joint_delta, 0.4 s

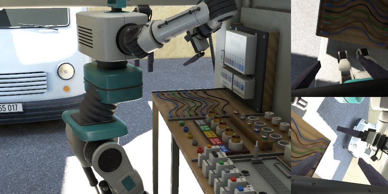R joints 134 54 -131 126 -16 30 13, 364 -19 277, 2 86 -52, -16 51 84, 128. L joints 83 42 -64 140 104 -108 99, 265 151 178, 0 0 -100, 0 -100 0, 128. Torso joints 337. Base. Camera -511 -1349 540, 44 85 -29, 88 -47 -1

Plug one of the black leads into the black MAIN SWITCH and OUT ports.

R416441607443245749271500 L502500502499504499500500 T498 B500500500
